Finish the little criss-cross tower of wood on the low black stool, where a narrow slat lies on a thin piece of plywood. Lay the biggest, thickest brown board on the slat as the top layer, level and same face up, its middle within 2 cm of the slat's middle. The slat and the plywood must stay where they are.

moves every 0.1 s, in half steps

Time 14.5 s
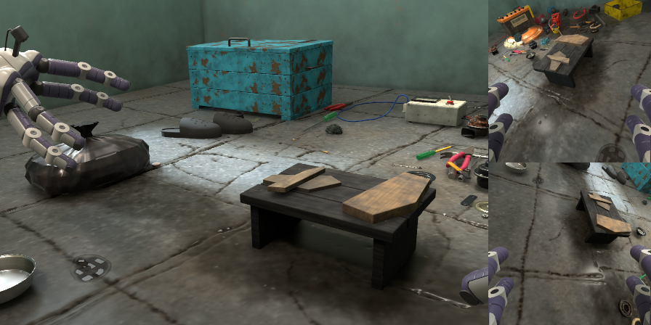C518 R571549347466563570568466564202t529383735i529616735m471616735r471384735e523482200 L422552482586551500484527405202t529617735i529383734m471383734r471617734e257500410

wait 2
R500498500 L500498500
Re503504498 Le497504502
hold
R500500500e504510495 Le496512505
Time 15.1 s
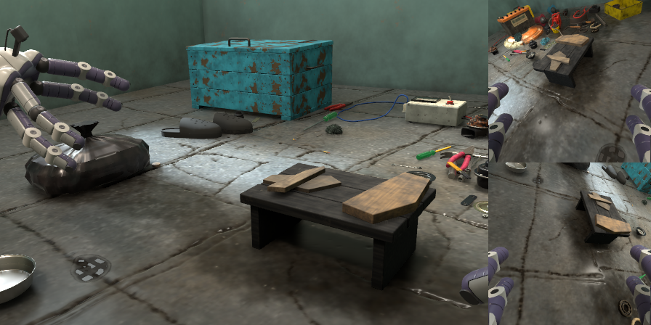C518 R570549347466563570568466564202t529383735i529616735m471616735r471384735e523482199 L422552482586551500484527405202t529617735i529383734m471383734r471617734e257500410

Re505514494 Le496514505
Re505516494 Le495516506
Re507516495 Le495516506
Re508516494 Le494518509
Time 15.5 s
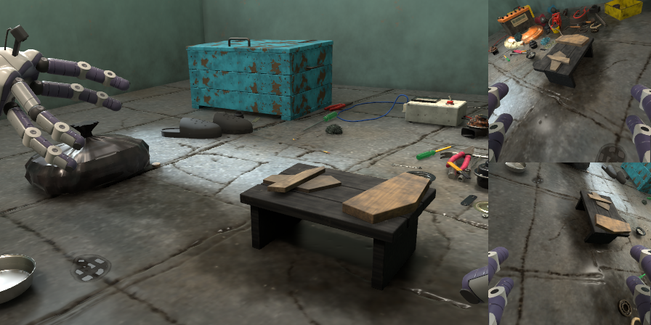C518 R571549347467563570568465564202t529383735i529616735m471616735r471384735e524485198 L422551483586551500484527405202t529617735i529383734m471383734r471617734e255504412

R500500500e508520494 L500500500e494520509
Re507522493 Le493522510
Re510522493 Le493524510
R500500500e511524492 L501498502e492526513
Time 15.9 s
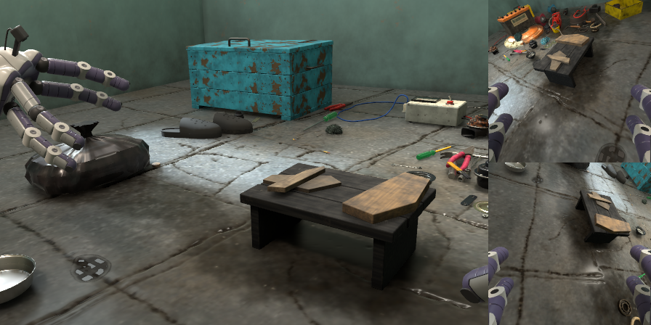C518 R571549347467564570569466564202t529383735i529616735m471616735r471384735e526489196 L422552482586551500484527405202t529617735i529383734m471383734r471617734e254508414

Re510526493 Le492526513
Re511528492 Le492528513
Re511530492 Le492530513
Re513530494 Le492530513
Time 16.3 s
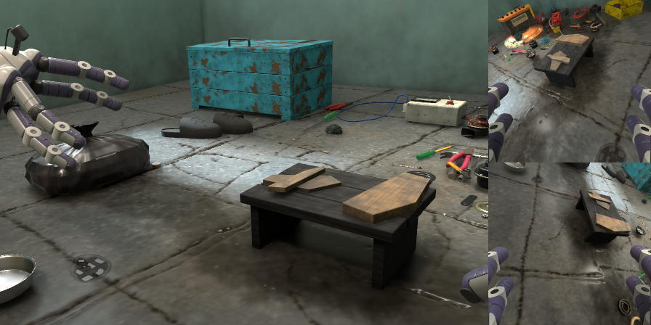C518 R571549347467564570569465564202t529383735i529616735m471616735r471384735e528495194 L422551483586551501485527405202t529617735i529383734m471383734r471617734e252514417

Re513530494 Le493530515
Re513528494 Le493530515
Re513530494 L500498500e493530515
R501498502e514530495 Le493530515
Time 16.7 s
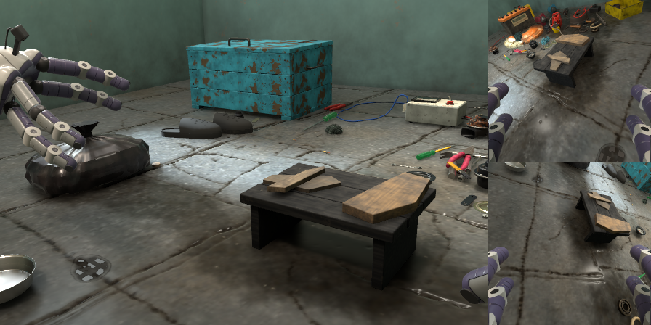C518 R571549347467564570569466564202t529383735i529616735m471616735r471384735e531501192 L422551483586551501485527405202t529617735i529383734m471383734r471617734e250520420

Re514530495 Le494530516
Re514530495 Le496530515
Re514530495 Le496530515
Re514530495 Le497530517
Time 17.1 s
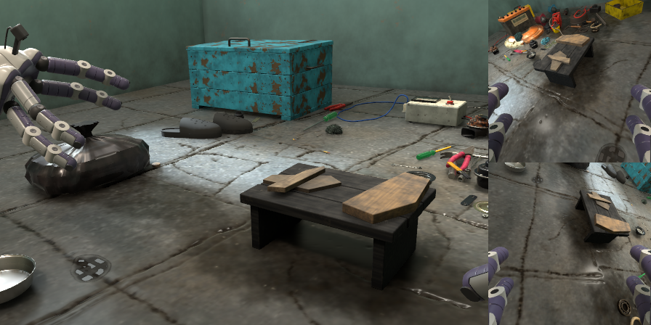C518 R571549347467564570569466564202t529383735i529616735m471616735r471384735e534507191 L422551483586551501485527405202t529617735i529383734m471383734r471617734e249526423

Re514530495 Le497530517
Re514530495 Le497530517
Re512530496 Le497528517
R500500500e513530498 Le497528517
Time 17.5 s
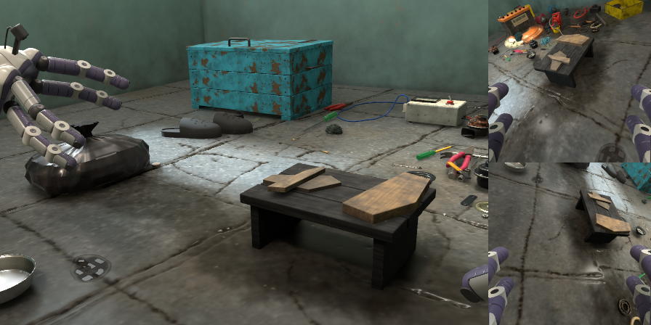C518 R571549347467564570569465564202t529383735i529616735m471616735r471384735e537513189 L422551483586551501485527405202t529617735i529383734m471383734r471617734e248532427

Re513528498 Le497530517
Re513528498 Le498528518
Re513530498 Le498528518
Re513528498 Le498528518
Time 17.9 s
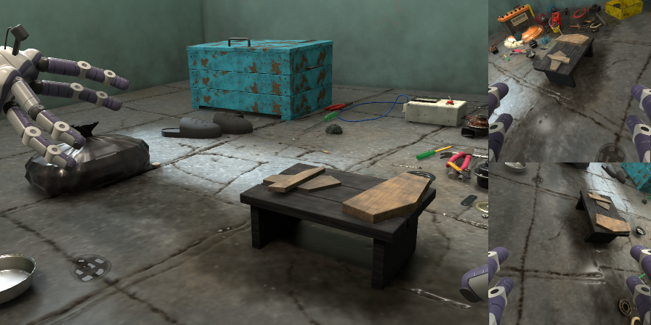C518 R571549347467563570569465564202t529383735i529616735m471616735r471384735e540518189 L422551483586551500485527405202t529617735i529383734m471383734r471617734e248538431

Re514528500 L500502500e498528518
Re514528500 Le498528518
Re514528500 Le498528518
R500502500e513528501 L502502499e500528517
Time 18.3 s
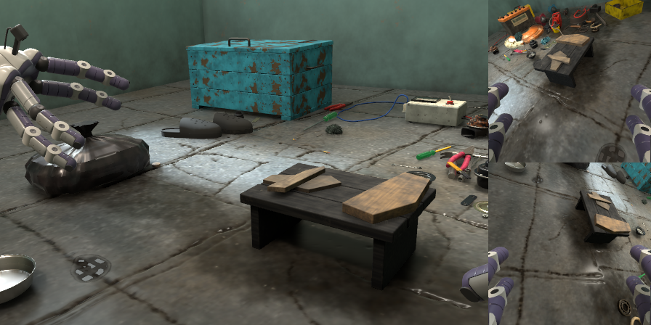C518 R571548347467564570569465564202t529383735i529616735m471616735r471384735e544524188 L422551483586551501485527405202t529617735i529383734m471383734r471617734e247544435

Re510526500 L502502499e500524514
Re508520501 Le499518513
R500502500e508516501 Le500516510
Re506516501 Le500514507
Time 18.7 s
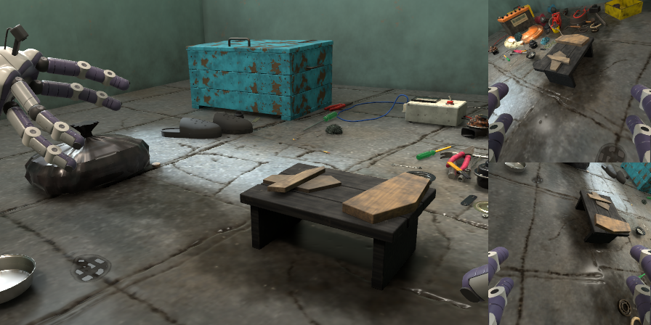C518 R571549347467563570569465564202t529383735i529616735m471616735r471384735e546528188 L422551482586551500484527405202t529617735i529383734m471383734r471617734e247548438

R500504500e506514501 L500504500e500512507
Re506512501 Le499510506
hold
R500502500 L502502499
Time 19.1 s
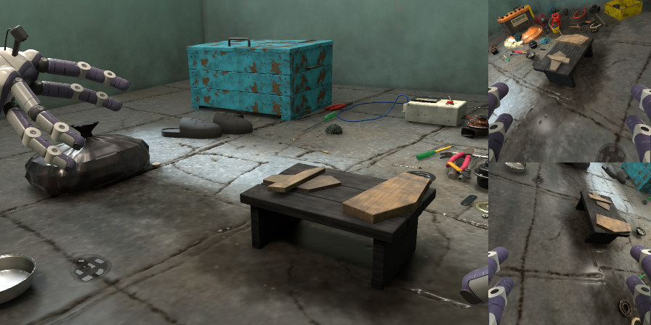C518 R571549347466563570568465564202t529383735i529616735m471616735r471384735e547530188 L422551482586551500484527405202t529617735i529383734m471383734r471617734e247550440

Re501506502 Le501506502
L500506500
hold
hold
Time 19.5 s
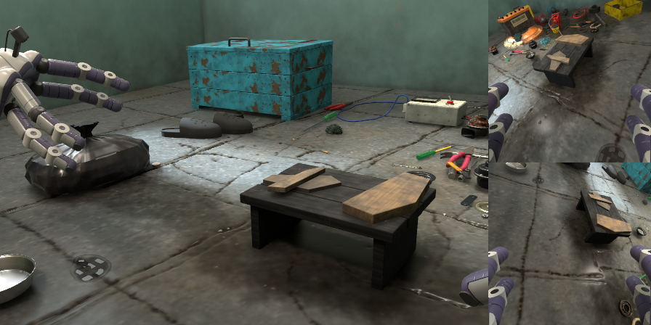C518 R571549347466563570568465564202t529383735i529616735m471616735r471384735e547531188 L422551482586551500484527405202t529617735i529383734m471383734r471617734e247550440

L500502500
hold
hold
Le485476510
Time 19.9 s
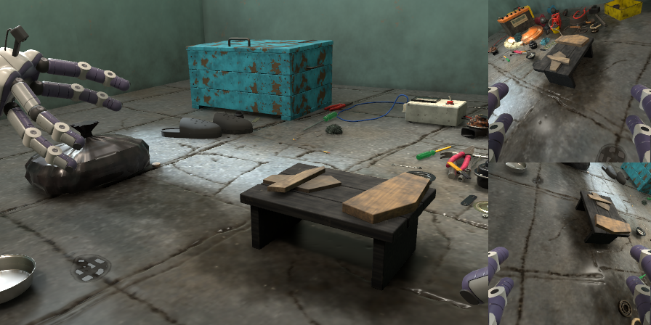C518 R571549347466563570568465564202t529383735i529616735m471616735r471384735e547530188 L422551482586551500484527405202t529617735i529383734m471383734r471617734e247550440

Le475454520
Le470444524
Le473442524
Le475442523
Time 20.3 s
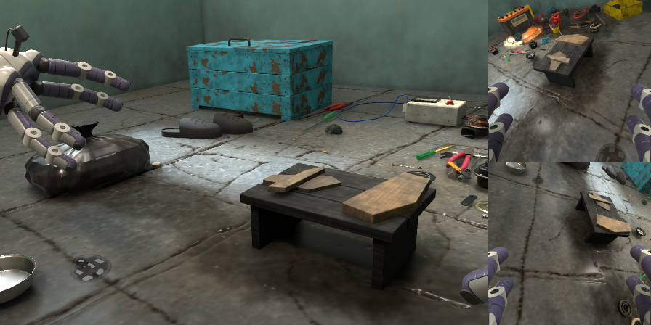C518 R571549347466563570568465564202t529383735i529616735m471616735r471384735e547531188 L422552482586551500484527405202t529617735i529383734m471383734r471617734e242539445

Le476442522
Le479442522
Le481442521
Le485442520
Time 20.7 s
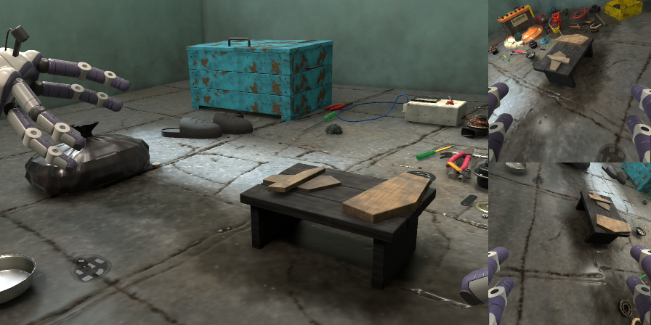C518 R571549347466563570568466564202t529383735i529616735m471616735r471384735e547531188 L422552482586551500484527405202t529617735i529383734m471383734r471617734e238527450

Le487442519
Le487442519
L506502498t500490500i500510500m500510500r500490500e498462518
L527502496498494501500t500488500i500512500m500512500r500488500e522506517
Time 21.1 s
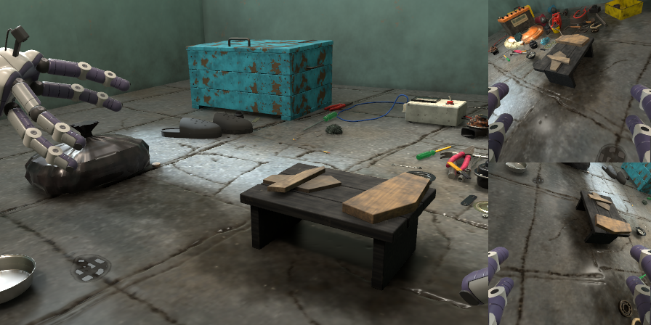C518 R571549347466563570568466564202t529383735i529616735m471616735r471384735e547531188 L423552482586551500484527405202t529614735i529386735m471386735r471614735e236517454

L547502494497490502500t500489500i500511500m500511500r500489500
L567502491495486503500t500493500i500511500m500511500r500489500
L579502490493484505500t500495500i500511500m500511500r500489500
L592502488493480505500t500495500i500511500m500511500r500489500
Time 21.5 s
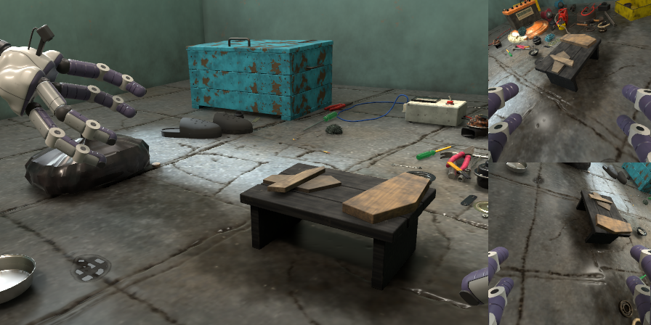C518 R570549347466563569568466565202t529383735i529616735m471616735r471384735e547530189 L436553481584553506492523403173t529601735i529402735m471402735r471598735e251532457

L598500487493478505500t500494500i500511500m500511500r500489500
L606502483492478503500t500492500i500511500m500511500r500489500
L612502484493476505500t500492500i500511500m500511500r500489500
L610504486493476505500t500491500i500511500m500511500r500489500
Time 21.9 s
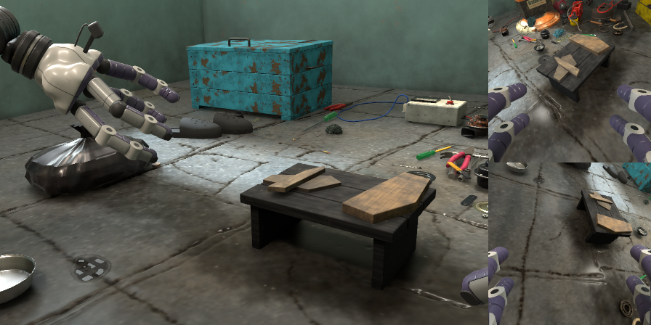C518 R571549347466564569568466565202t529383735i529616735m471616735r471384735e547530189 L457553479581557515507517402150t529592735i529416735m471416735r471584735e281552459

L612502484493476505500t500491500i500504500m500504500r500496500
L618506483493476505500t500491500i500505500m500505500r500495500
L616506484493476505500t500491500i500504500m500504500r500496500
L615508482493474505500t500502500i500501500m500501500r500499500e660526477
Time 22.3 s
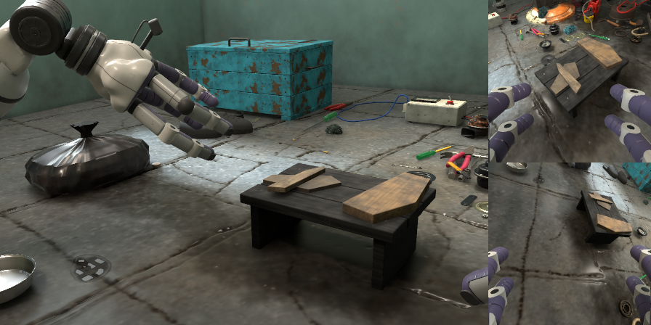C518 R571549347466563569568466565202t529383735i529616735m471616735r471384735e547530189 L482555476575561525523511403131t529580735i529423735m471423735r471577735e317563457

L613508483493474505500t500496500i500511500m500511500r500489500e652514473
L618510483493474505500i500501500m500501500r500499500e653506467
L616510484493476505500t500494500e647498462
L614512485493476505500i500496500m500496500e642490458
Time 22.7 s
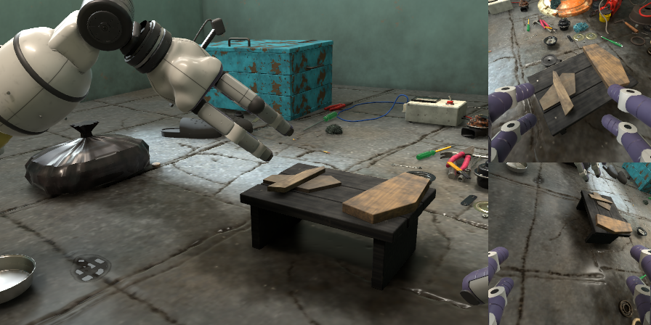C518 R571549347466563569568466565202t529383735i529616735m471616735r471384735e547530189 L506557473567566533539506408124t529576735i529427735m471427735r471573735e349564450

L613514483493476505500e634482454
L613516483495476503500e632476451
L613516483495476503500e625470448
L613520483495476503500e623462445
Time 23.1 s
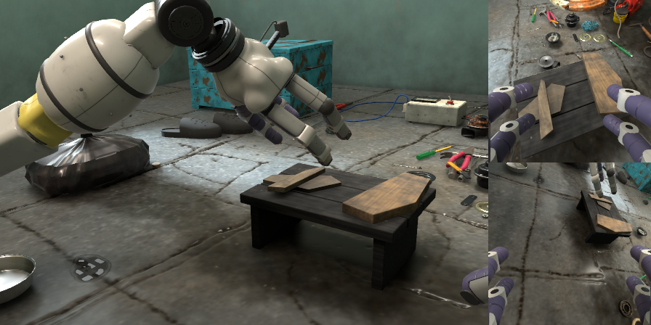C518 R571549347466563569568466565202t529383735i529616735m471616735r471384735e547531189 L530561470558571540555503416125t529575735i529425735m471425735r471575735e378558441

L613520483495476503500e618452441
L612524484494476502500e614446439
L613530483494478502500e608430448
L603530486494480502500e596426452
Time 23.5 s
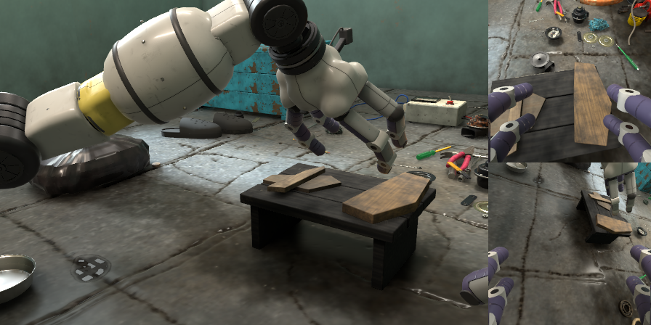C518 R571549347466564569568466565202t529383735i529616735m471616735r471384735e547530189 L553566468546576545569501427125t529575735i529425735m471425735r471575735e404544428

L588524489496482501500e582430449
L566522490496488498500e559448455
L549522490498492497500
L527514493499496496500
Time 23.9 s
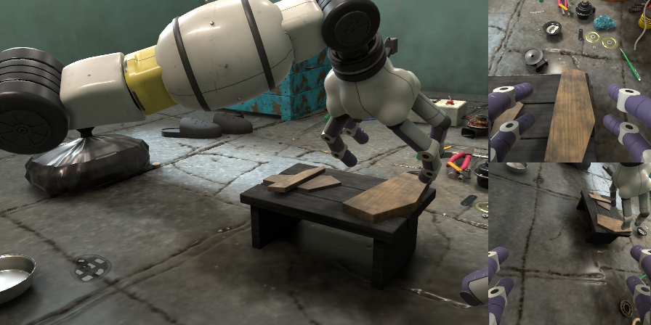C518 R571549347466563570568466565202t529383735i529616735m471616735r471384735e547530189 L568571466538579548577501436125t529575735i529425735m471425735r471575735e421528418

hold
hold
hold
hold
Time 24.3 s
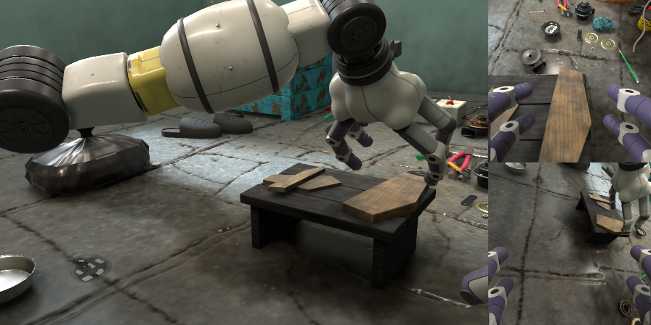C518 R571549347466563570568465564202t529383735i529616735m471616735r471384735e547531188 L570572465539579548577500437125t529575735i529425735m471425735r471575735e421528417

R500500500 L503500500
hold
L503502500
R500500500
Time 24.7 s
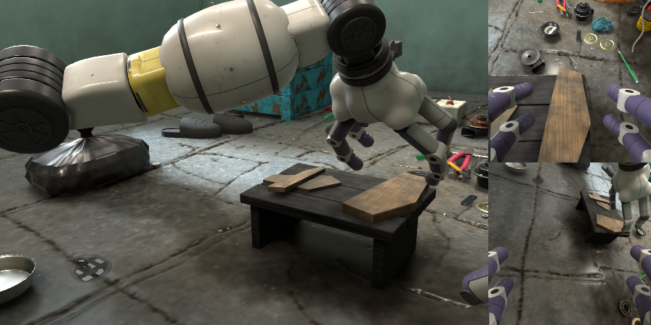C518 R571549347466563570568465564202t529383735i529616735m471616735r471384735e547531188 L570572465540578548577500436125t529575735i529425735m471425735r471575735e421528417

hold
hold
L508512514t500496500i500505500m500505500r500495500
L516526526e509476509
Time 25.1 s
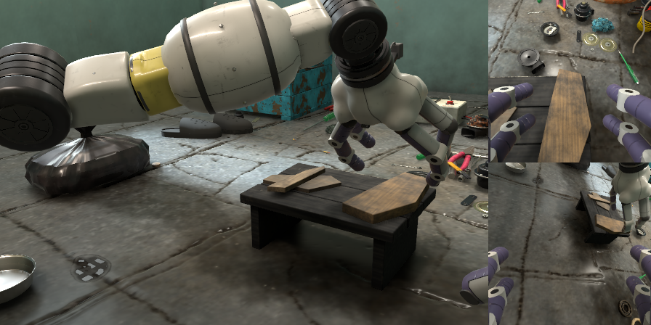C518 R571549347466563570568465564202t529383735i529616735m471616735r471384735e547530188 L571574467539579548577500436120t529573735i529427735m471427735r471573735e422527417

L512542521t500496500e503480515
L503548508t500496500i500505500m500505500r500495500
L501546502t500496500
L500536500t500501500i500501500m500501500r500499500
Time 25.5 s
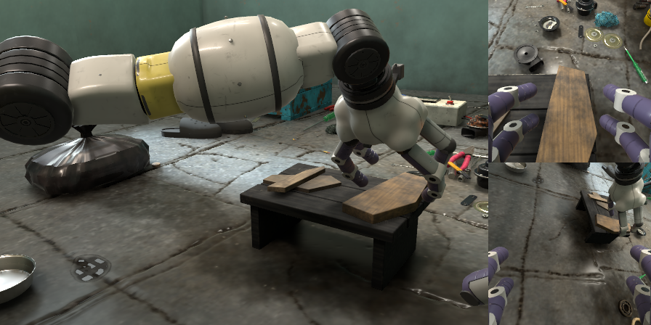C518 R571549347466563570568466564202t529383735i529616735m471616735r471384735e547531188 L572583469539579548577500437110t529569735i529433735m471433735r471567735e423525417

L500520500t500495499i500507499m500507499r500492499
L500512500t500500499i500501500m500501500r500499500
L500510500t500494500i500508500m500508500r500493500
Lt500500501i500497500m500497500r500503500
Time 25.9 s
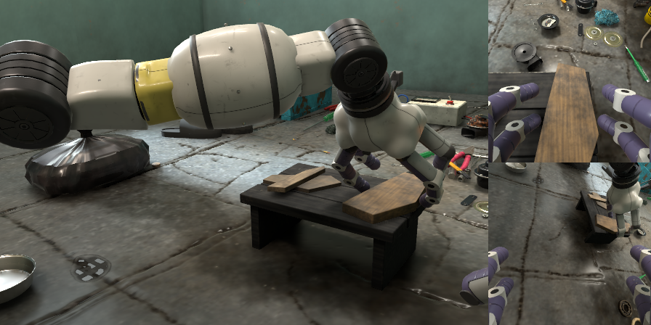C518 R571549347466563570568466564202t529383735i529616735m471616735r471384735e547531188 L573585469540578548577500436102t529565734i529437735m471437735r471563735e422527417

hold
Lt500502500r500504500
Li500498500m500498500
hold
L497500500
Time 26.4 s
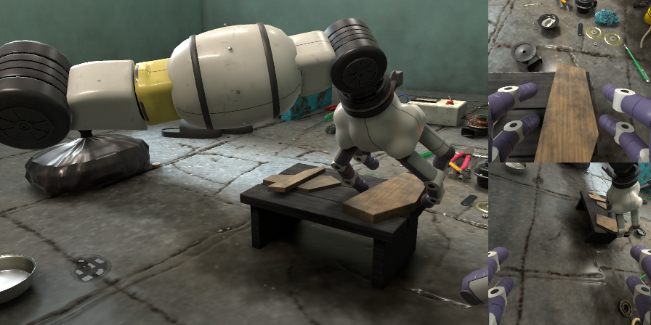C518 R571549347466563570568465564202t529383735i529616735m471616735r471384735e547531188 L573585469540578548577500436108t529567735i529433734m471433734r471566734e422527417

hold
hold
hold
hold
Lt500488500i500512500m500512500r500488500
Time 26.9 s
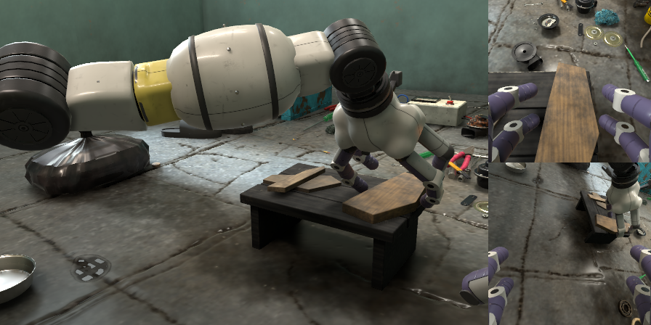C518 R571549347466563570568465564202t529383735i529616735m471616735r471384735e547531188 L572585469540578548577500436108t529567735i529433734m471433734r471566734e422527417

hold
Lt500488500i500512500m500512500r500488500
Lt500501500i500501500m500501500r500498500
Lt500496498i500509498m500512498r500487498
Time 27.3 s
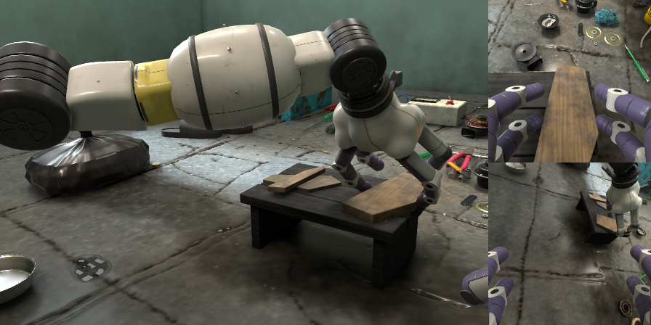C518 R571549347466563570568465564202t529383735i529616735m471616735r471384735e547531188 L572585469540578548577500436083t529554735i529445734m471441735r471560735e422527417

Lt500488497i500520496m500524496r500475495
Lt500481496i500527494m500532493r500467493
Lt500488498i500518496m500530494r500469494
Lt500509503i500485504m500506501r500494501
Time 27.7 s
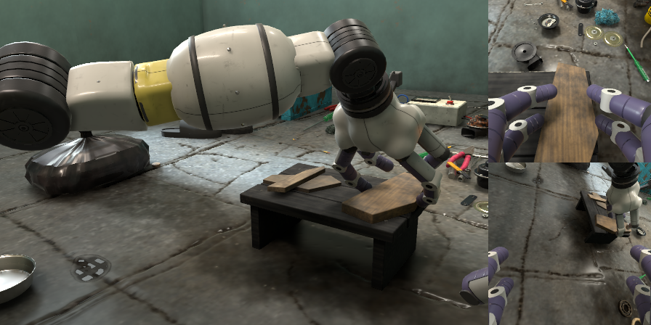C518 R571549347466563570568465564202t529383735i529616735m471616735r471384735e547531188 L572585469540578548577500436044t529539731i529469729m471443734r471558734e422527417

Lr500492500
Lm500508500r500491500
Lm500510499r500489499
Lm500511499r500488499
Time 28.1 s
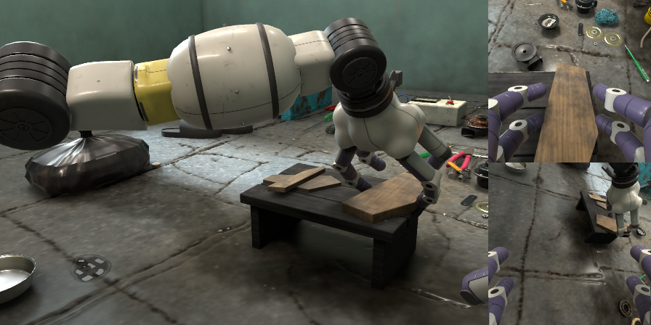C518 R571549347466563570568465564202t529383735i529616735m471616735r471384735e547531188 L572585469540578548577500436077t529552735i529449735m471442735r471559735e422527417

L500494500m500512499r500487499
L500482500m500513499r500486499
L497466502500504500500m500514498r500484498
L492454506500510500500m500516498r500484498
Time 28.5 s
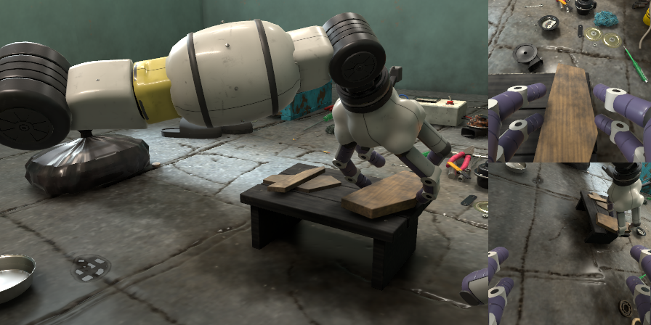C518 R571549347466563570568465564202t529383735i529616735m471616735r471384735e547531188 L572582469540578547576500435078t529552735i529448735m471441736r471558736e421527418

L481462511498520501500m500517497r500483497e465516547
L470474516498530501500m500518497r500482497e445530564
L463484524500536500500m500519497r500481497
L463492524500540500500m500521496r500480496
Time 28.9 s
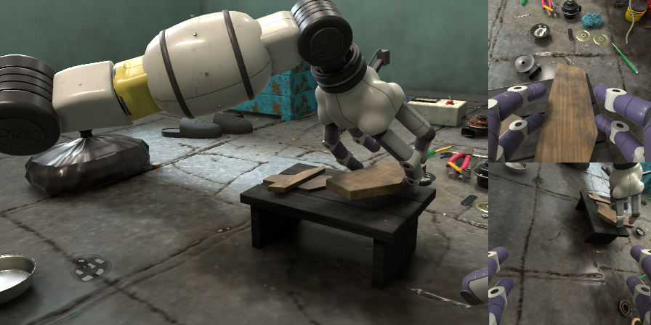C518 R571549347466563570569465564202t529383735i529616735m471616735r471384735e547531188 L567575472549578540563501422078t529552735i529448735m471442735r471558735e410534430

L463500524498540501500m500522496r500479496
L463500524496538501500m500523496r500478496
L462498522496538501500m500524496r500477496
L462496522497540500500m500525495r500476495
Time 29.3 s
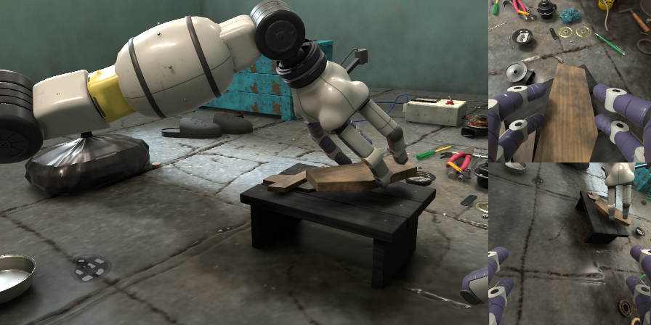C518 R571549347466563570569465564202t529383735i529616735m471616735r471384735e547531188 L559576476557578524538501407078t529552735i529448735m471442735r471558735e397539441

L462498522497538500500m500526495r500475495e449500549
L461500525497538502500m500527495r500474495
L461498525498540501500m500528494r500473494
L462498522497540500500m500529494r500472494
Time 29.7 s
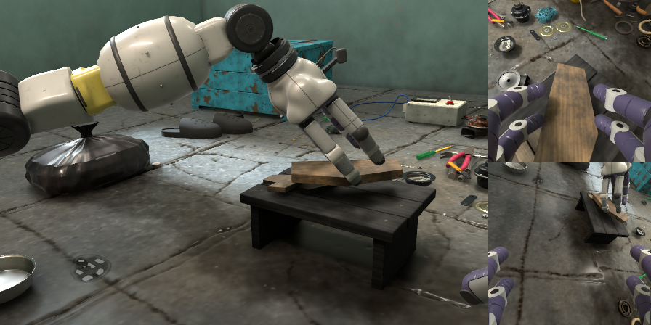C518 R571549347466563570569465564202t529383735i529616735m471616735r471384735e547530188 L551575480562578507510502400078t529552735i529448735m471442735r471558735e387539450

L462500522496538501500m500530493r500471494
L461496525496538501500m500531493r500470494
L461494525498538501500m500532493r500469493
L461496525498538501500r500468493
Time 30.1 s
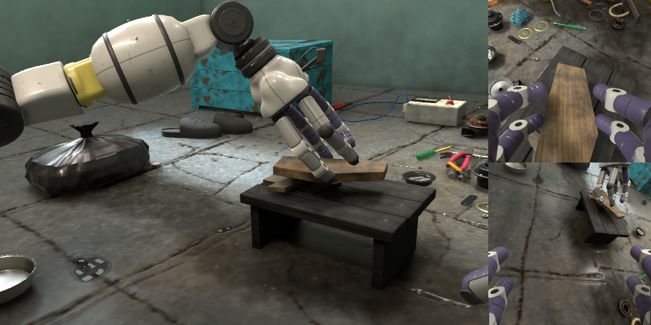C518 R571549347466563570568465564202t529383735i529616735m471616735r471384735e547530188 L543576484561578489481501402078t529552735i529448735m471442735r471558735e382536456

L462498522498538501500m500533492r500467493
L462502522498538501500m500534492r500466492
L461502525498538501500m500535492
L463502527500538503500m500536491r500465491
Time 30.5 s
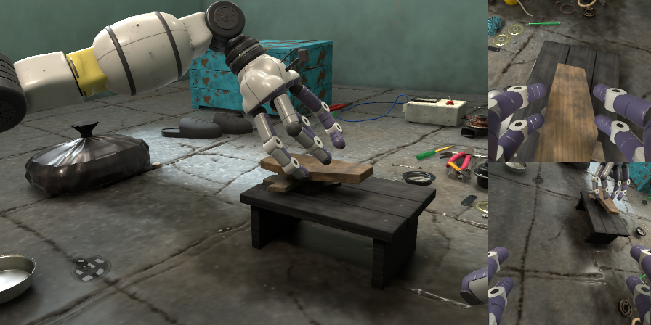C518 R571549347466563570568466564202t529383735i529616735m471616735r471384735e547530188 L535576487556578471454500411078t529552735i529448735m471442735r471558735e383530460

L466502524500534503500m500537491r500464491
L473500517501526502500m500538491r500463491
L481500511502516503500m500539490r500462491
L493500505502506503500m500540490r500461490
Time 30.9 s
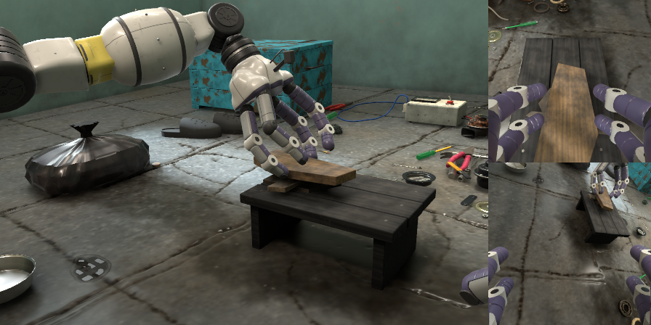C518 R571549347466563570568466564202t529383735i529616735m471616735r471384735e547530188 L528577491549577460436500423078t529552735i529448735m471443735r471557735e388521461

Lr500460490
Lm500541489r500459490
Lm500542489r500458489
Lm500543488
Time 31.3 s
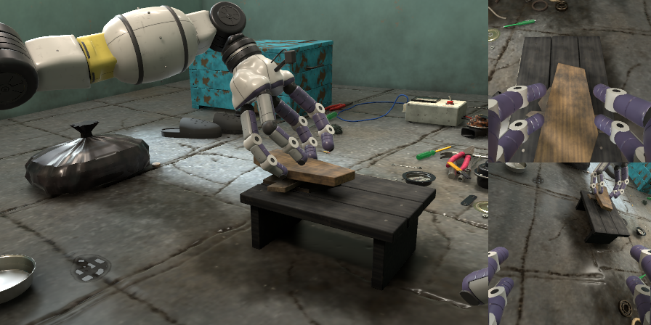C518 R571549347466563570568465564202t529383735i529616735m471616735r471384735e547530188 L528577491548578460436500423078t529552735i529448735m471443735r471557735e389520461

L498502501m500544488r500457489
L497510500m500545488r500456488
L497516500m500545487r500455488
L497512500m500546487r500454488
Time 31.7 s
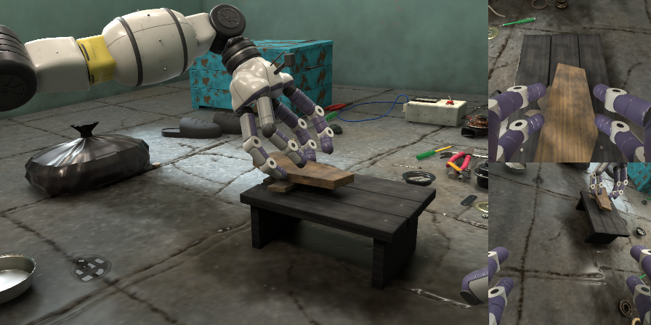C518 R571549347466563570568466564202t529383735i529616735m471616735r471384735e547531188 L528579491548578460436500423078t529552735i529448735m471443735r471557735e389521460

L500504500m500547487r500453487
Lm500548486
Lm500549486r500452486
Lr500451486
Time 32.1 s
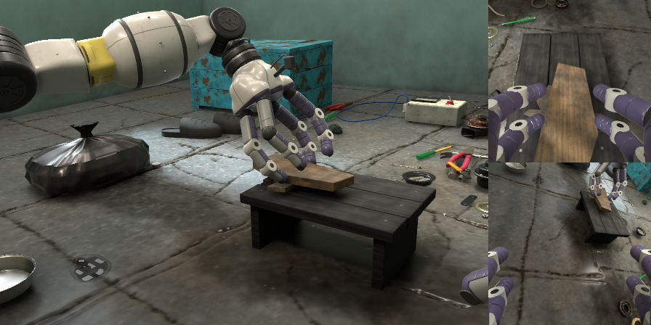C518 R571549347466563570568465564202t529383735i529616735m471616735r471384735e547530188 L528580491548578460436500423078t529552735i529448735m471443735r471557735e389522460

Lm500550486r500450486
Lm500487501r500513501
Lm500486501
Lr500514501
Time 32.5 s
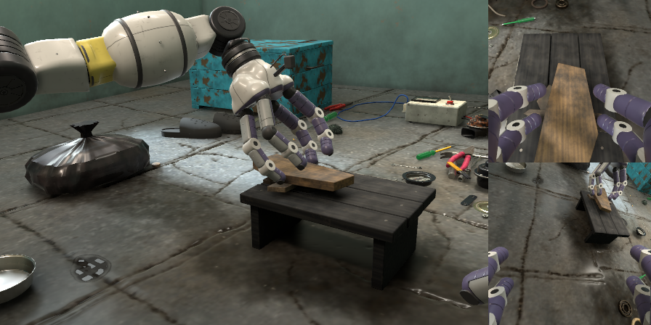C518 R571549347466563570568465564202t529383735i529616735m471616735r471384735e547530188 L528580491548578460436500423078t529552735i529448735m471433736r471566736e389522460

Lm500489499r500511499
Lm500497499r500503499
Lm500501499r500499499
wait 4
L498484501t500518500i500482500r500499500
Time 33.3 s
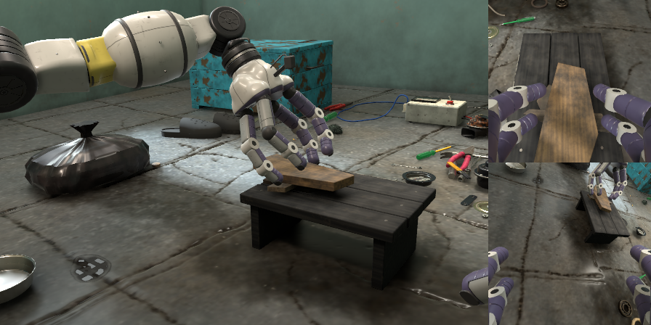C518 R571549347466563570568465564202t529383735i529616735m471616735r471384735e547531188 L528580491548578460436500423078t529552735i529448735m471430735r471571735e389522460

L495466503t500530500i500470500m500489500r500511500
L490446510t500534499i500462500m500477500r500523500
L482434516t500534500i500463500m500467500r500533500e487474524
L473426521t500532500i500470500m500464499r500536499
